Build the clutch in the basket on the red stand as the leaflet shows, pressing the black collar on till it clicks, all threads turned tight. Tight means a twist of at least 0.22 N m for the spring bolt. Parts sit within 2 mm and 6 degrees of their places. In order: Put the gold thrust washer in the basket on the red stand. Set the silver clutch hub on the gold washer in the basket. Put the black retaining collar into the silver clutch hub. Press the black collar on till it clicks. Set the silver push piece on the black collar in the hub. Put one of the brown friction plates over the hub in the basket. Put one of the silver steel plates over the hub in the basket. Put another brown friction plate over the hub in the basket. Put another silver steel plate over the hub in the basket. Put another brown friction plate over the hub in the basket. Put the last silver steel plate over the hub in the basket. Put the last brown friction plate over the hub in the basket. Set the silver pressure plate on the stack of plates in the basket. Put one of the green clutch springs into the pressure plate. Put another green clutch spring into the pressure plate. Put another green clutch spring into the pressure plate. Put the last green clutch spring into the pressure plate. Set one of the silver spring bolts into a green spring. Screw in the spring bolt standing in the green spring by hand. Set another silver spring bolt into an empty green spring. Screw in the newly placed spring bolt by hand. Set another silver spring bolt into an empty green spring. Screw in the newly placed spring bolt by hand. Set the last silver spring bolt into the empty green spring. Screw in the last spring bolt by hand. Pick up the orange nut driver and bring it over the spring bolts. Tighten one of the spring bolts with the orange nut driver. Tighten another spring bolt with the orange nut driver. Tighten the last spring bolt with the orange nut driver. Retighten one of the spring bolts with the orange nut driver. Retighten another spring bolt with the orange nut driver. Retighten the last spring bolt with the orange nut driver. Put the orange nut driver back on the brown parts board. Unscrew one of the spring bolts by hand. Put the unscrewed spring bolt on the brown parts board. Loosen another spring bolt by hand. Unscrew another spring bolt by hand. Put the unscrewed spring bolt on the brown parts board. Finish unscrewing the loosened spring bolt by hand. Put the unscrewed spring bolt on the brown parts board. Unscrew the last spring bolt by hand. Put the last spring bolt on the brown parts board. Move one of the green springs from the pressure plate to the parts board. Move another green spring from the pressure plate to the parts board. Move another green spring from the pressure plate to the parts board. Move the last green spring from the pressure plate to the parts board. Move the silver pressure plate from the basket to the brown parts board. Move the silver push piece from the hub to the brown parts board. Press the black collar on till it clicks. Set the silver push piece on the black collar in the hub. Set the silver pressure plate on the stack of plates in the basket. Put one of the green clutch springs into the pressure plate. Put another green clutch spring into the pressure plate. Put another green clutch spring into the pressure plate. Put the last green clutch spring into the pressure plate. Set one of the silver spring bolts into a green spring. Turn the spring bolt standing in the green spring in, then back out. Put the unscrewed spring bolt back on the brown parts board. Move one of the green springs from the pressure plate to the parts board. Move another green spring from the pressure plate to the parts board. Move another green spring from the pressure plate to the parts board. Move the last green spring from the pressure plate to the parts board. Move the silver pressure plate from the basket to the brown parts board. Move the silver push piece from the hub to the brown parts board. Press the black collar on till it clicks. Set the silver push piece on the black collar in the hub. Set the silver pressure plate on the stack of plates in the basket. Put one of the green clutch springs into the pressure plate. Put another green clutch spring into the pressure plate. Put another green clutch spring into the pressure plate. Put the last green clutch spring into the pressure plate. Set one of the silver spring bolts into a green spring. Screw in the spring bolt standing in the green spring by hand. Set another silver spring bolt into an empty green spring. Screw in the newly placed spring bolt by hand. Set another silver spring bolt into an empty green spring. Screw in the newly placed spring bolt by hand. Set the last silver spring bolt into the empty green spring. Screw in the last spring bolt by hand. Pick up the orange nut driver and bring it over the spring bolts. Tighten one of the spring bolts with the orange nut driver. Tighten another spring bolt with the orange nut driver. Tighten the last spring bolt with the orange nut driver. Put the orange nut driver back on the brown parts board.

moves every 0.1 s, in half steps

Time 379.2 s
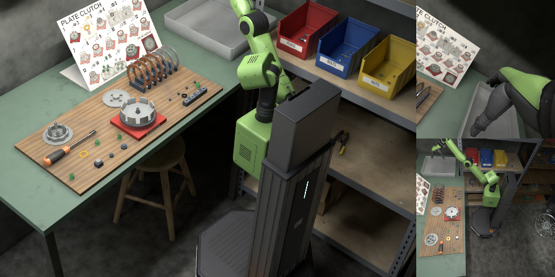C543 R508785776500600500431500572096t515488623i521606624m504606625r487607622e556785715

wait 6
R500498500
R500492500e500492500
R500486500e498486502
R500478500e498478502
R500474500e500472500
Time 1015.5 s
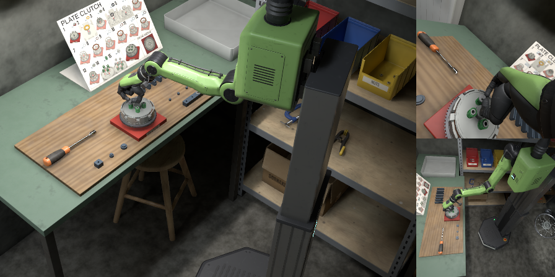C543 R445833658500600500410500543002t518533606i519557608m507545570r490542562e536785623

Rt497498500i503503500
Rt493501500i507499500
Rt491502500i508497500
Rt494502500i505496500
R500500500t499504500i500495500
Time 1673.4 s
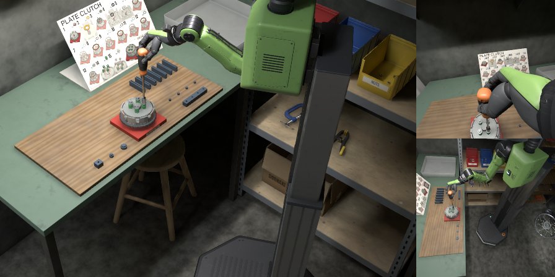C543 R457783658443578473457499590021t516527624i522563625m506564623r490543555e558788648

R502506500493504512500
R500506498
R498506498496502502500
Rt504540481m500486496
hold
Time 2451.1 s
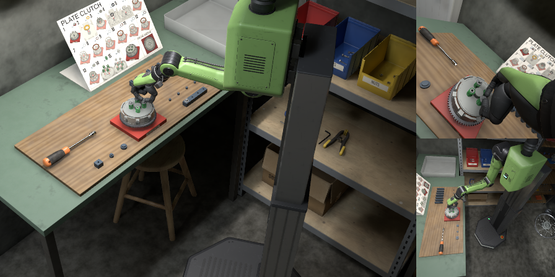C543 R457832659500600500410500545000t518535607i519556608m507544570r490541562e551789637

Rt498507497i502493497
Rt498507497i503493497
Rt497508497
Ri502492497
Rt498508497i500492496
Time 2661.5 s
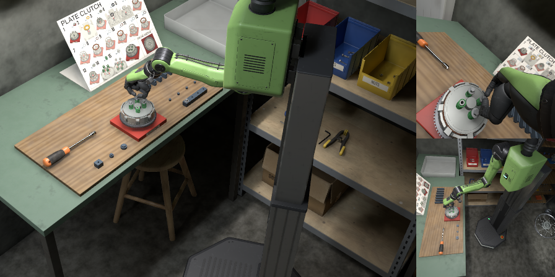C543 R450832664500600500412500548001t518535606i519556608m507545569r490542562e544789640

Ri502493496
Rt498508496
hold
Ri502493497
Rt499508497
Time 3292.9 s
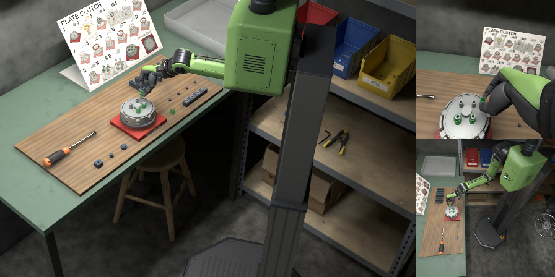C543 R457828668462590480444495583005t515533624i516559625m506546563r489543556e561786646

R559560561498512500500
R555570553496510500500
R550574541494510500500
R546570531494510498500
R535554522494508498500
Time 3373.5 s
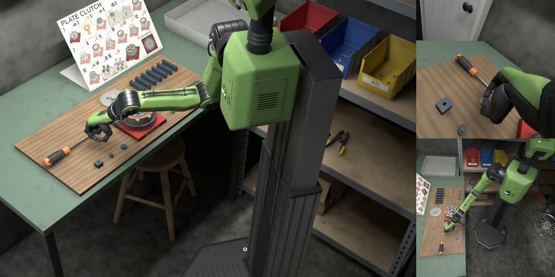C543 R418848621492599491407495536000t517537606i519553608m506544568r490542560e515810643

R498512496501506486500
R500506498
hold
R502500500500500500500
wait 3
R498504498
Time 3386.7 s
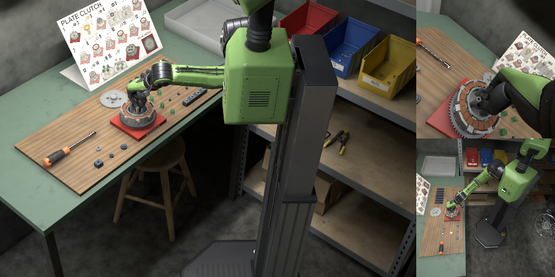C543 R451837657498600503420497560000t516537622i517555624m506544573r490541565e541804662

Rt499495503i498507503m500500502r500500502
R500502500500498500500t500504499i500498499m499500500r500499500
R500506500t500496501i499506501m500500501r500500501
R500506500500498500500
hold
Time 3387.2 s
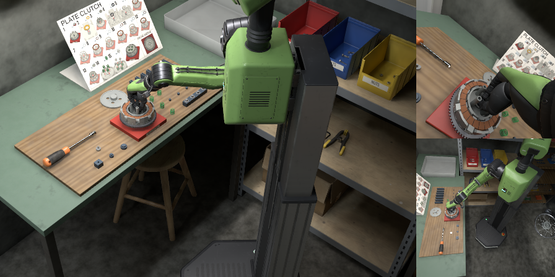C543 R451838657498600504419496559002t515534624i516559625m506543574r490540566e542804662

Rt500497501
Rt500499501
hold
Rt500501500
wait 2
R498502500
Rt500505500i500498501
R498502500t500503500i500497501
Rt500501500i500495500
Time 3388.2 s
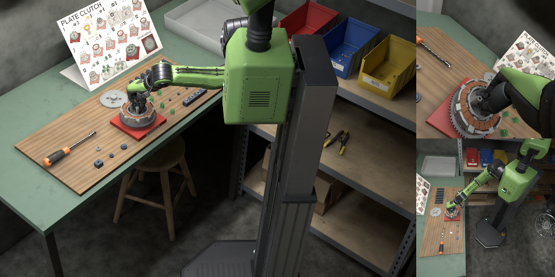C543 R451838657498600504419497559002t515534625i516559626m506543574r490540566e542804662

Ri501493499
Rt501503499i501495499
Rt502512497i502490497m500500499r500500499
Rt502521493i503483493m500500497r500500497
Rt503526490i504478490
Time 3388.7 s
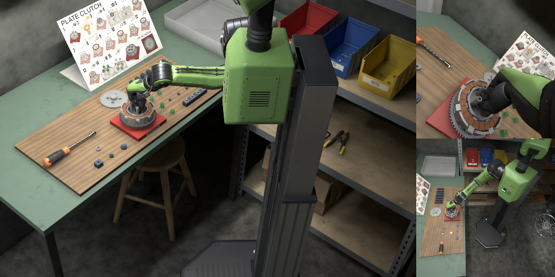C543 R450838657498600504419496559000t514535625i516555626m507543573r490540565e542805662

Rt503520492i503482492m500500497r500500497
Rt503511496i502489495m500500497r500500497
Rt503513495i503488494m500500497
Rt503514495i503487494m500500497r500500497
Rt503515494i502485493m500500497r500501497
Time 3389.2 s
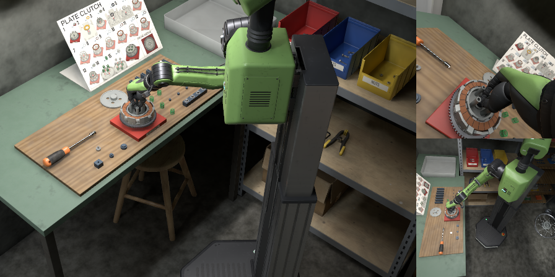C543 R450837657498600504420496559000t515541623i522549624m507544568r490540560e541804662

Rt502516493m500500497
Rt502517492i497485492m500500497r500501498
Rt504518492i503483491r500501498
Rm500501498
R502508502r500501499
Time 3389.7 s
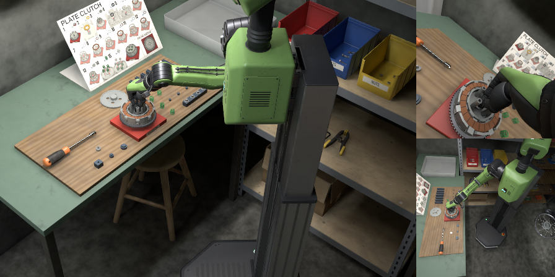C543 R450837657497600503419496559000t513541623i517550624m507544564r490542556e541805662

R502510502500498498500m500501498r500501499
R502514502
R502516504500498498500
R502520504500498498500
R502524504500498498500
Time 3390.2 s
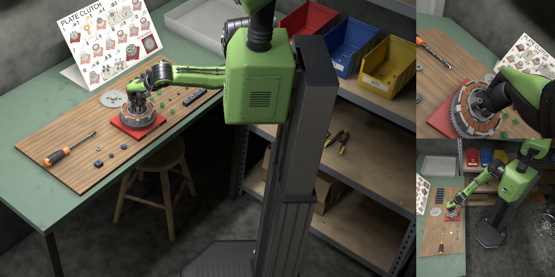C543 R450837657497600504418495558000t512541623i517550624m507545562r490543556e542804662

R502526504i503483492
hold
R502526504500500496500
hold
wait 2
R502518504498504496500
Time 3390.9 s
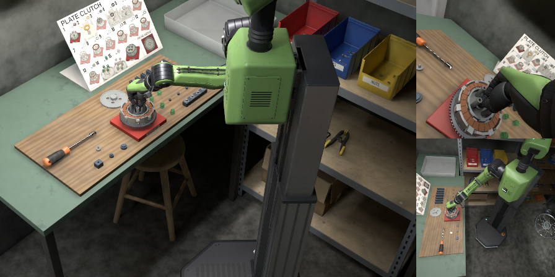C543 R450837657496600504418494557000t513541623i518550624m507545562r490543556e542804662

R502510504498506496500
R502502504500506496500
R502494502500506496500
Rt504511496i501490495m500499503r500499502
R502494500t503497500i499504499m500498507r500499505
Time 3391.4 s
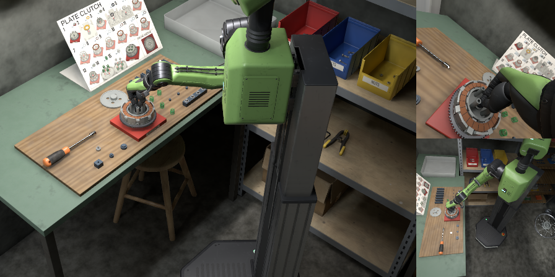C543 R450837657498600504420497560000t512542622i518550624m507545563r490543556e541805662

Rt503488502i498514501m500500508r500498509
R500500502t502487502i497514502m500501506r500498508
Rm500501504r500499505
hold
Ri500501500m500500502r500500501
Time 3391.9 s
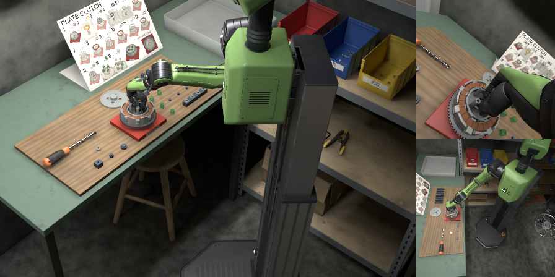C543 R451837657499600504420497560011t515529624i515565626m507544572r490540566e541804662

R500500498
Rm499499501
hold
Rm500499501
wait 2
Rt500505500i500496500
Rt500504499i500496499
Rt501511497i501489497m500500498r500500498
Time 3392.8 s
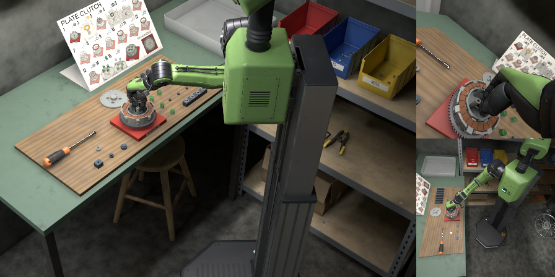C543 R450837657499600504420497560006t515531624i515562625m507543574r490540566e541804662

Rt500503499i500497499m499500500r500500499
Rt501509498i502491498m500500498r500500498
Rt501514496i502486495m500500497r500500497
Rt499496502i499504502m500500501r500500501
Rt499493502
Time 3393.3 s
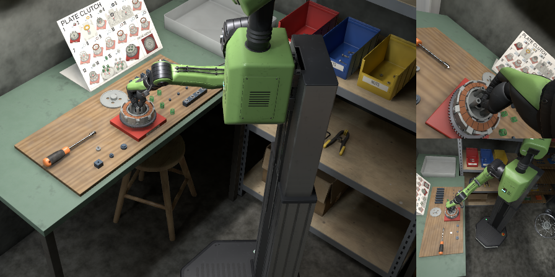C543 R451837657499600504420497560000t515540622i517552623m506543572r490540563e541804662

Ri499508502r500500503
hold
hold
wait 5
R500502500500498500500
R500506500
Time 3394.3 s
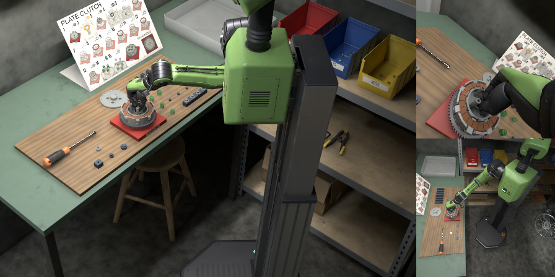C543 R450837657498600504420497560003t515534624i516560625m506543575r490540566e541804662

R500510500500498500500
R500512500500496500500
R500510500
R500510500
hold
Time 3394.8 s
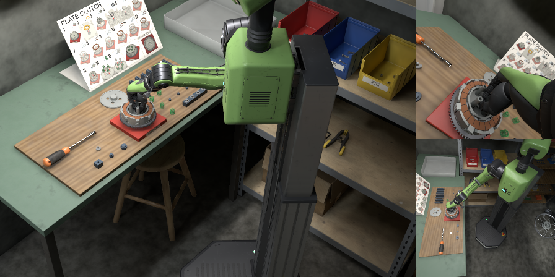C543 R451839657498600504419496558003t514534624i516560625m506543575r490540566e542805662

R500506500500500500500t501499501
hold
R498506502
R500506502500500500500t502499501
Ri499499500
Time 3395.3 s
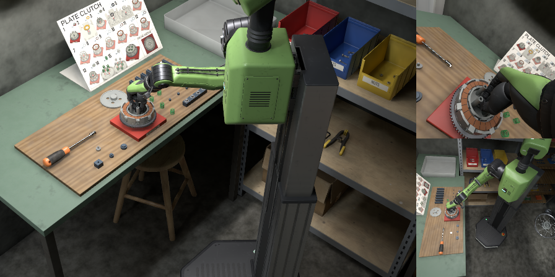C543 R451839657498600504418496558004t514533624i516561625m506543575r490540566e542805662

hold
Rt502501500
Rt502502499
Rt502503499
Rm500501500
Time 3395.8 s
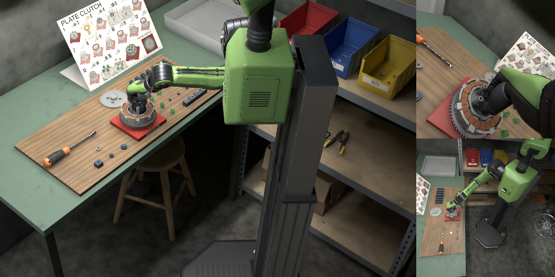C543 R451839657498600504418496558006t515531625i515561626m506543574r490540566e542804662

R498504502502498498500t501504499i500498500
hold
R498502500502498498500i500498499
Rt501505499i500498499
Rt501510497i502490497m500500499r500500499
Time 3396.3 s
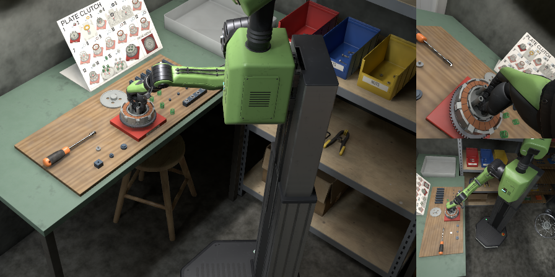C543 R450839657499600505417496556006t516531625i515561626m506544574r490540566e542805662

R500502502500500500500m500499498r500500498
Rt500509498m500499497r500500497
Rm500500497
Rt500507498i500494498r500501498
Rt501508498i501493498m500500498r500501498
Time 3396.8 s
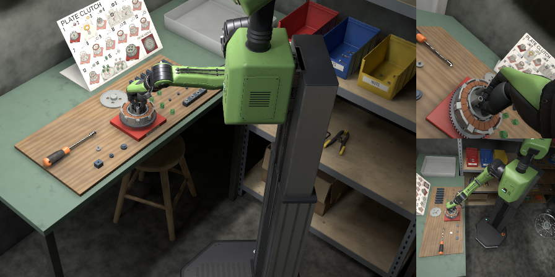C543 R451838657499600505417496556000t515534624i516556625m506544571r490541563e542805662

Rt501510497i501492497m500500498r500501498
Rt501511497i502491497m500500498r500500498
R498506502t501512496i502489496m500500498r500500498
hold
Rt502512496i502487495m500500498r500501498
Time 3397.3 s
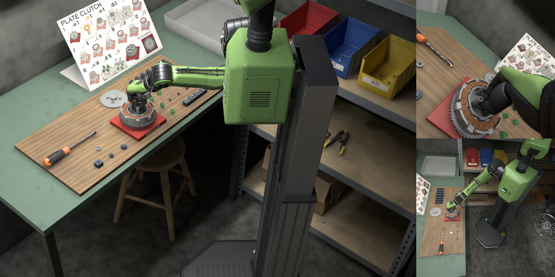C543 R450838657499600505417496556000t514537623i517555625m506544568r490541560e542805662

hold
Rt503508498i501490497
Rt503504499i501494498
Ri500495498m500500501r500499502
hold
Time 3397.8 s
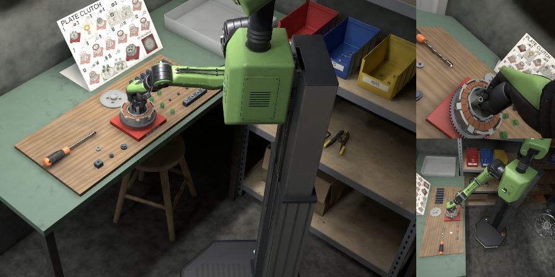C543 R450838657499600505417496556000t514535624i516555625m506544567r490542560e542805662

R500510502m500500502r500499502
R500512502500498500500
R500514502
R500516504
R500518504500500498500
hold
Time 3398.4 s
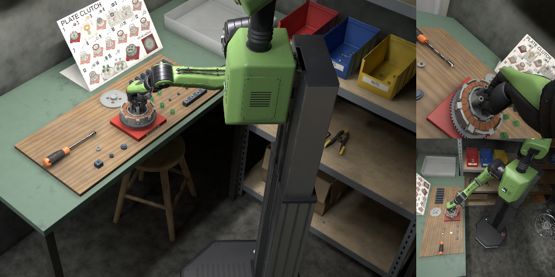C543 R450839657498600505416495555000t513536623i516556625m506544569r490541561e542805662

R500518504
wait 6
R500520504
R500522504500500498500
R500524506
R500524506t503506499i501493498r500500501
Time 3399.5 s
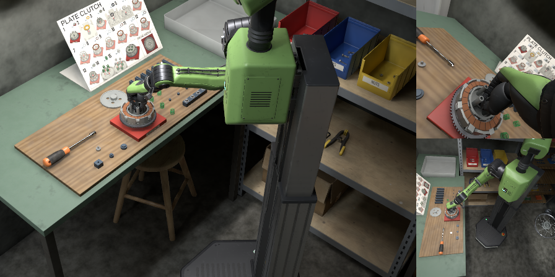C543 R450839657498600505416495554000t513537623i516556625m506544569r490541561e542805662

R500524504500500496500
Rt503508498i501491497r500500499
Rt504509498i502489497m500500499
Rt504510497i502488496
Rt504511497i502487496m500500498r500501499
Rt504513496i503486495r500501499
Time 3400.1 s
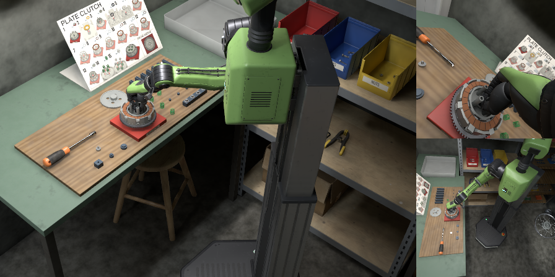C543 R450839657498600506416495554000t512537623i516556625m506544568r490541560e542805662

hold
Rt504515495i503484494m500500498r500500498
R500524504
R500518504498502498500t504517494i502482492r500501498
R500512504498504496500t505518494i503481492m500500499
